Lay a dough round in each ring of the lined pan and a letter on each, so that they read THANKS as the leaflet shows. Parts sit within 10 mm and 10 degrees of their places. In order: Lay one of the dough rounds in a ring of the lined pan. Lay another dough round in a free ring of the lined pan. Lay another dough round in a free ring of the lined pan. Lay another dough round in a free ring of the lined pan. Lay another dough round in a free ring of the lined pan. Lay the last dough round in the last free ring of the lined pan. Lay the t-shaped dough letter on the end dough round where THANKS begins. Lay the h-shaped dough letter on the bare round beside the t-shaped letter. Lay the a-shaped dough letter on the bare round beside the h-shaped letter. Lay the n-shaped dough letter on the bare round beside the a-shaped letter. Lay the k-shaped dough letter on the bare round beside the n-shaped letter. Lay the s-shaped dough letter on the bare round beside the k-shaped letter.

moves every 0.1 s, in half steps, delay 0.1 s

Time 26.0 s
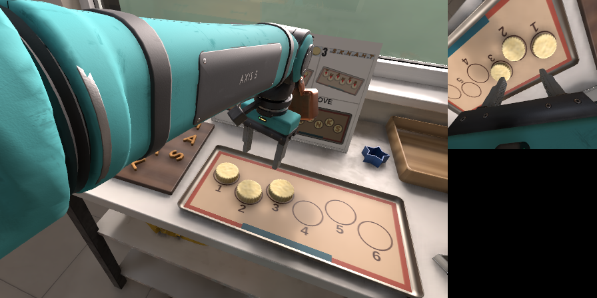C540 R522590354500600500425500566069

R378496582502512501500
R380498585502512501500
R380500583501512503500
R380500585501510503500
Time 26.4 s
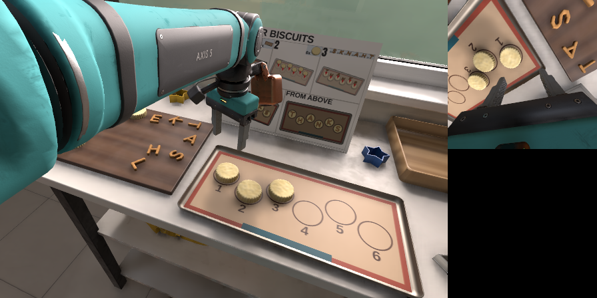C540 R504589367501600500429501571069

R380498583501510503500
R378498584502510501500
R378500582500512500500
R380498585500512500500
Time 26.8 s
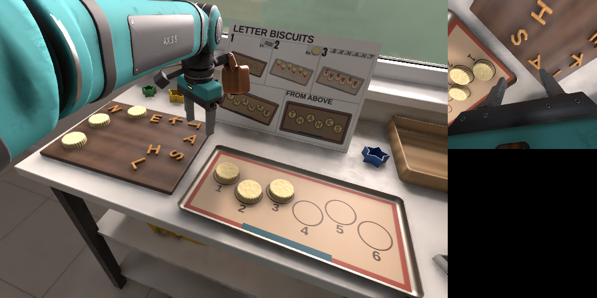C540 R486589380500600500433500575069

R380500583499512502500
R380498583501510503500
R380500583501510503500
R380502583501510503500
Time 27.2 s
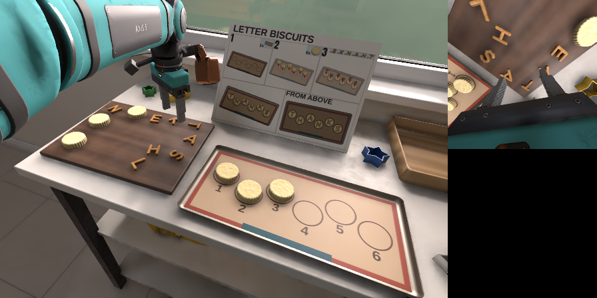C540 R467589394501600500438501579069

R383508582501512503500
R388512579502512501500
R399520572502512501500
R412524562500510500500
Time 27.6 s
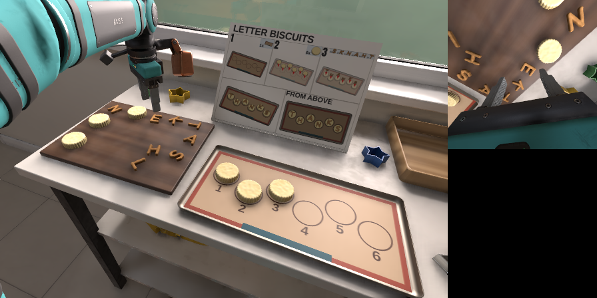C540 R449590407500600500443500582069

R433530545499508502500
R454530531499506502500
R474522517
hold
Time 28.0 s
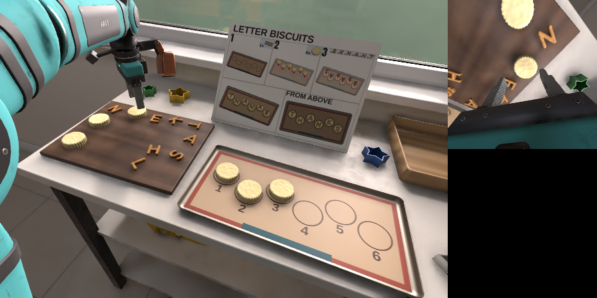C540 R437594415500600500447501585069

R496502501502502501500
hold
hold
hold
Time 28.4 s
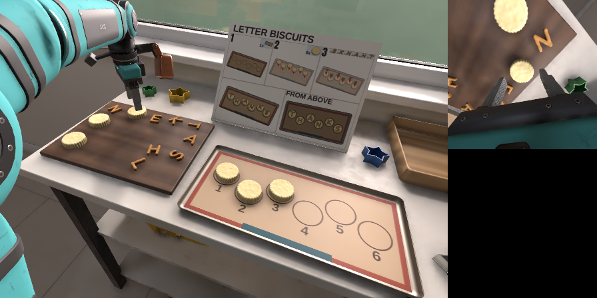C540 R435597417500600500448500586069

hold
hold
R503496497
R506496496
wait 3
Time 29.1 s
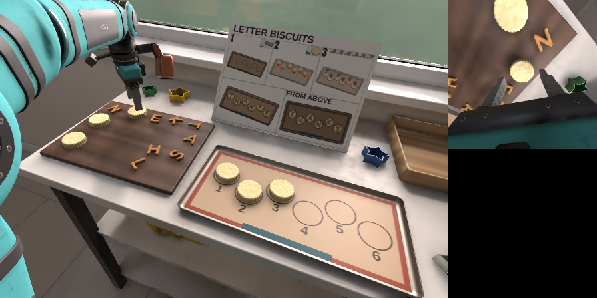C540 R435597417500600500448500586069

hold
R501520498
R501540498
R501552498
R501544498
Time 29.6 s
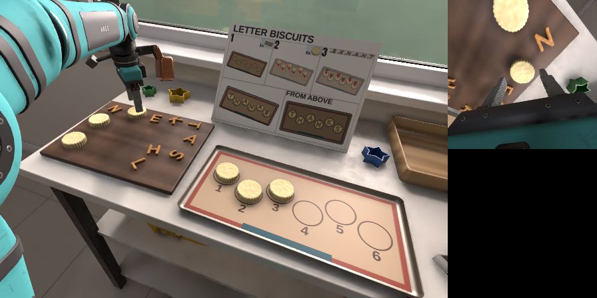C540 R435598417500600500448500586069

R501528498
hold
hold
R501500498500500500484
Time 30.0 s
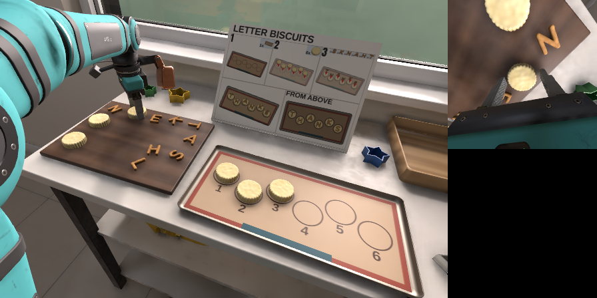C540 R435605417500600500448500586069

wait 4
R501496496500500500497
hold
hold
R503478499500500500497
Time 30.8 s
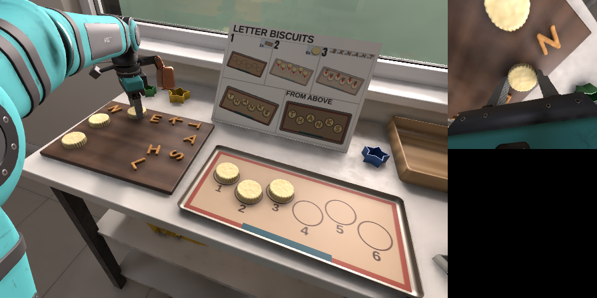C540 R435605417500600500448500586056

R503458497500500500497
R514436490500500500497
R526428479500502500497
R534436473500502500497
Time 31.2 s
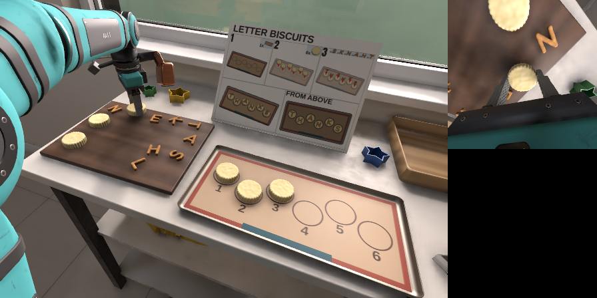C540 R436601416500600500448500586056

R537452472500502500497
R526470479500502500497
R515486486500502500497
R506494494500500500497
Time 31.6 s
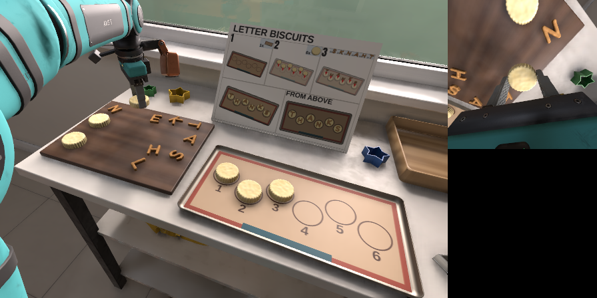C540 R441593413500600500449500586056

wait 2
R501496496500500500497
R501496496500500500497
R501496496500500500497
R501496496502500501497
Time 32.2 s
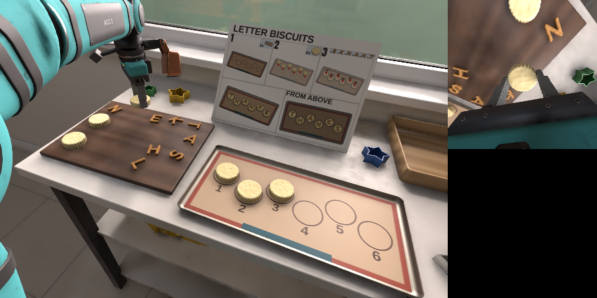C540 R441592412500600500449500586056

R501496496502500501497
hold
hold
R501496498500500500497
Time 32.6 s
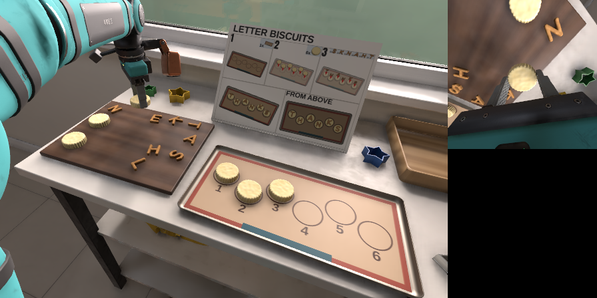C540 R441592412500600500449500586056

R501496498500500500497
R501496498500500500497
R501496498500500500497
R509494490500502500497
R526488479500504500497
R548484461500508500500
R571482445500510500500
R589484432500512500500
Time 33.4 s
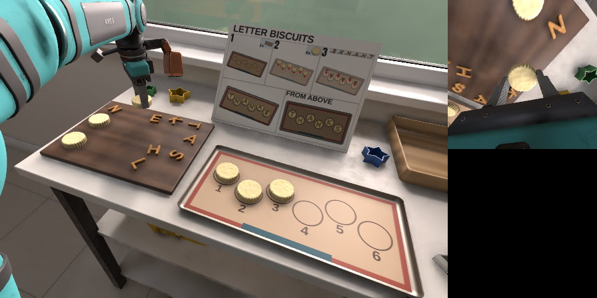C540 R444591410500600500451500587056

R601486422500512500500
R612490415500514500500
R616494410500514500500
R618496408500514500500
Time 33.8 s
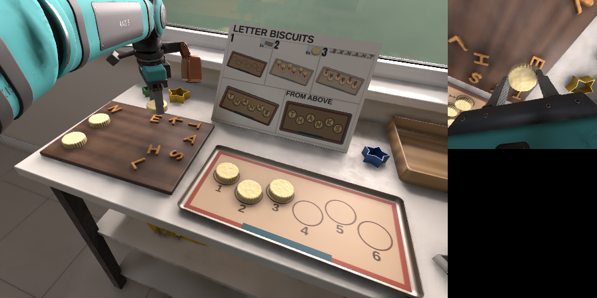C540 R456590401500600500456500590056

R618498408498514499500
R618498408499514497500
R620498409499514497500
R620496409501514498500
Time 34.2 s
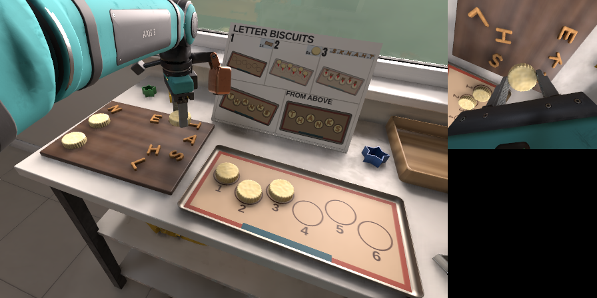C540 R477590385499600500464500593056

R618498408501514498500
R618496408501514498500
R618498408499514497500
R618496408499514497500
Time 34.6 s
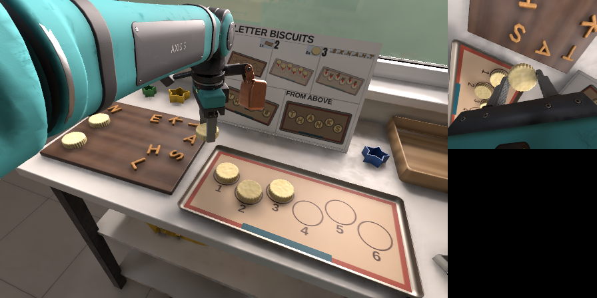C540 R495590371499600501471499596056

R618498408498514499500
R618498408498514499500
R618498408498514499500
R618500408499516497500
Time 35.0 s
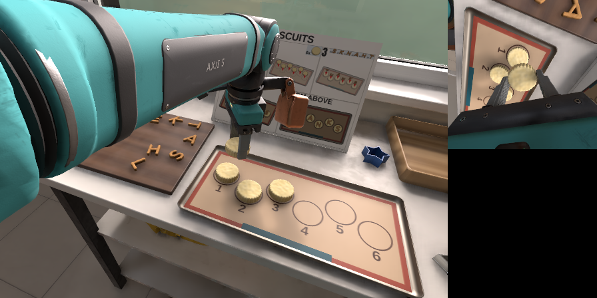C540 R514589357499600500479499598056

R618504410499514497500
R615508411501514498500
R610514416501514498500
R599522423499514497500
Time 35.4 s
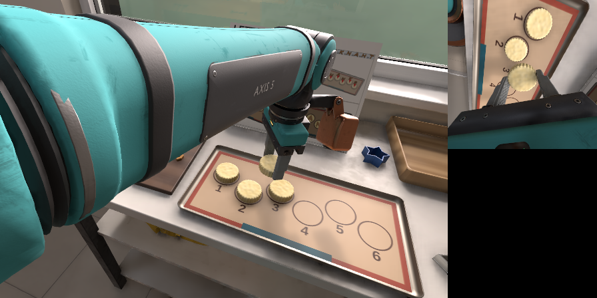C540 R532590343499600500486500599056

R587534434499514497500
R570546447499514497500
R550556462498512499500
R531558475
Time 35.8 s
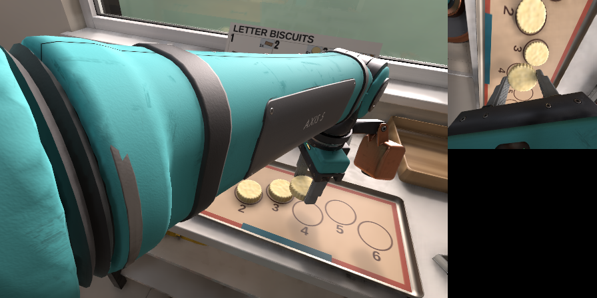C540 R546595332499600500494500600056

R515558486
R504550493501502498500
R499538497
R498526499501502498514
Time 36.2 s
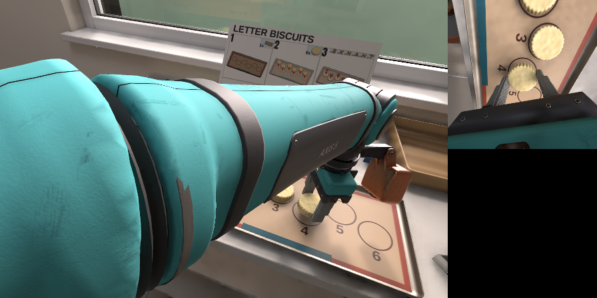C540 R551604329499600500497500600056

R498514499500500500513
R498506499500500500500
hold
hold
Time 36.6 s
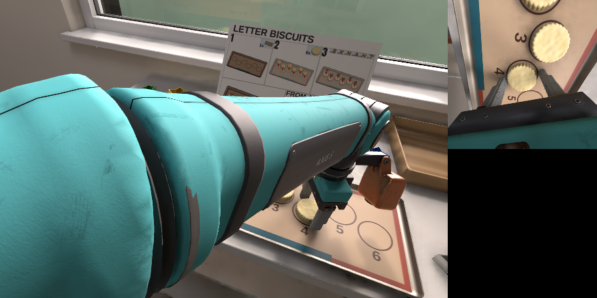C540 R551608329500600500498500600069

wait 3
R496498501
R495498503
hold
hold
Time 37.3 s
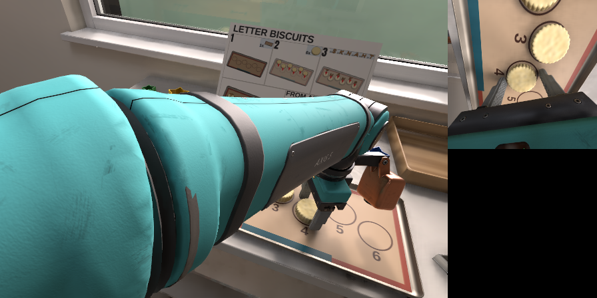C540 R550608329500600500498500600069

hold
R496476499
R494452500
R479424506
R458410512
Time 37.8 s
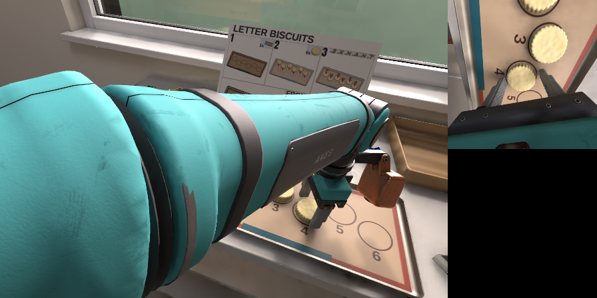C540 R550606329500600500498500600069

R425414522500498500500
R397428532500496500500
R375452541
R361470545500496500500
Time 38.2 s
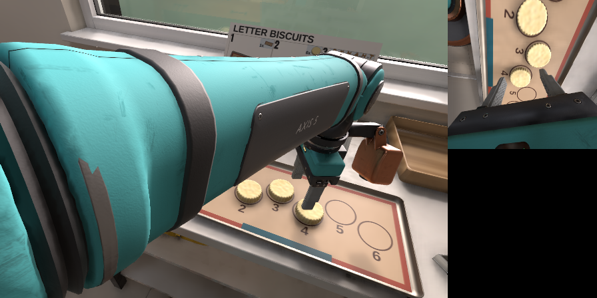C540 R541593332500600500497500600069

R356484548500496500500
R354492547501494503500
R354496547
R354498547501494503500
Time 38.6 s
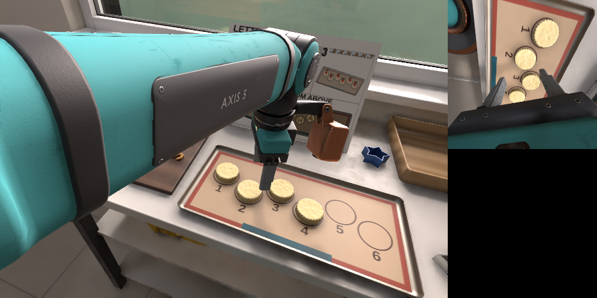C540 R520590340501600500495500600069

R354498547
R354500547500496500500
R354500547499496502500
R354500547501496503500
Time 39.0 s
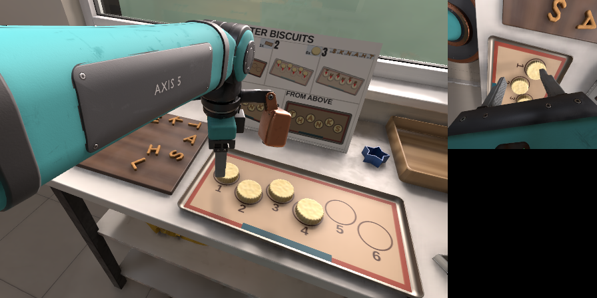C540 R498589347501600500492500600069

R354498547501494503500
R354498547
R354498547501494503500
R354500547
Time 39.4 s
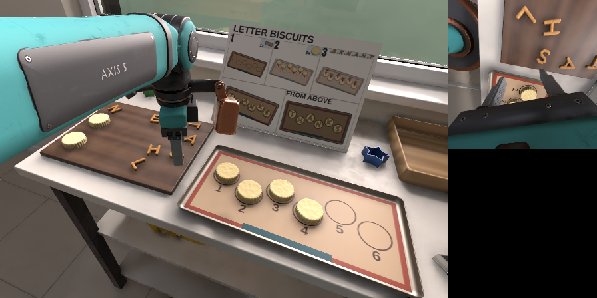C540 R475589355501600500490500599069

R356500548499494502500
R356500548
R354498549499496502500
R354500549501496503500
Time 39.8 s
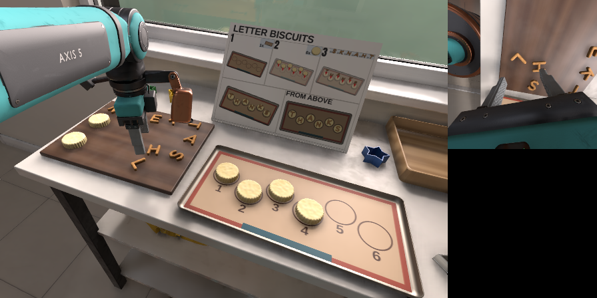C540 R453589362501600500487501599069

R354500547501494503500
R356502548
R356508548501494503500
R360512547
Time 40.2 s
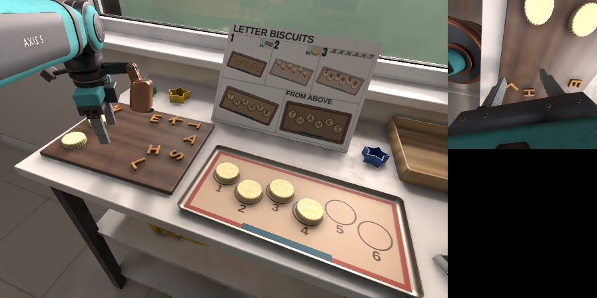C540 R431589370501600500485500599069

R373520541499496502500
R390526535499496502500
R418532526499496502500
R441532519
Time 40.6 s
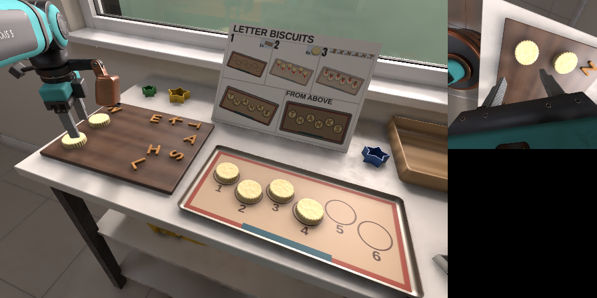C540 R410592377500600500482501598069

R467524510502498501500
hold
hold
hold
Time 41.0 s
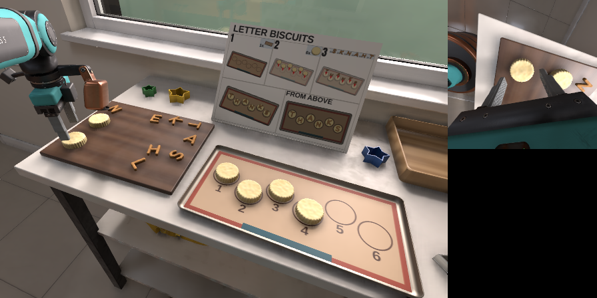C540 R403597380500600500481500598069

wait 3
R503496497
hold
hold
R503520497
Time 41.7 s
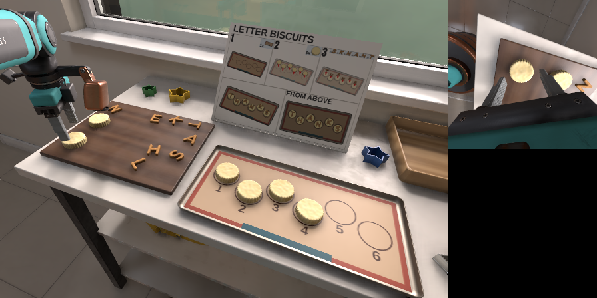C540 R403597380500600500481500598069

R503542497
R503552497
R503544497
R501526496
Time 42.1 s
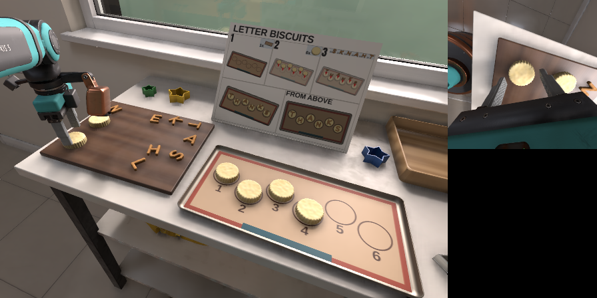C540 R403602380500600500481500598069

R501512496
hold
R501500498500500500484
hold
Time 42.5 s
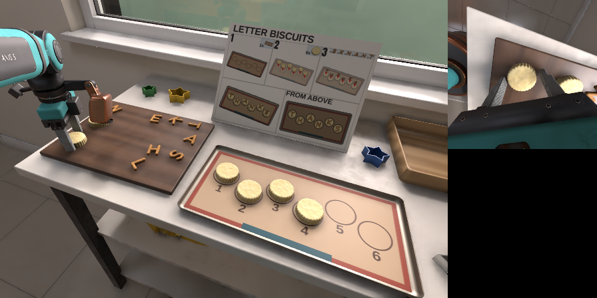C540 R403605380500600500481500598069

hold
hold
hold
R501496496500500500496
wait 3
R503478499
R505458497
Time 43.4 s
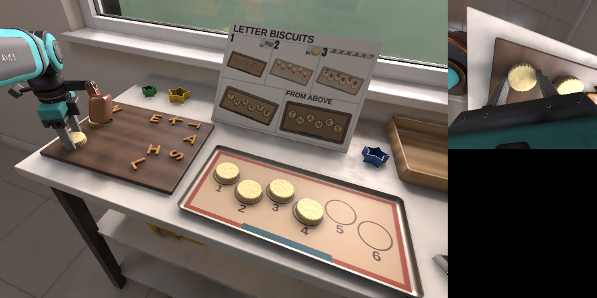C540 R403605380500600500481500598056

R516438495
R531430489
R540438486
R542454486
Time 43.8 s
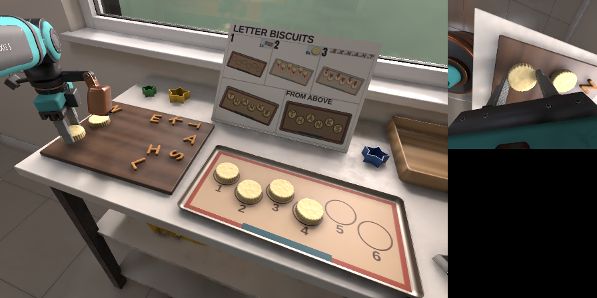C540 R404600380500600500481500598056

R531472489
hold
R508492496
hold
